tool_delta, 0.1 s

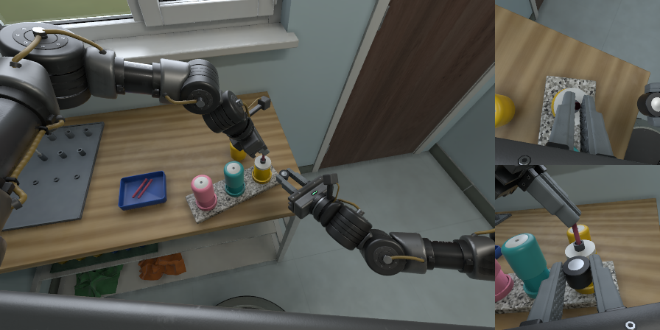R 105 554 360, -56 23 79, 82 0 58, 27. L 47 534 440, 48 85 20, 38 0 -92, 8. Base. Camera 691, 0 81 58, 100 0 0

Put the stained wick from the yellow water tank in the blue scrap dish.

R500500500500500500473 L523500459500500500499 B500500500
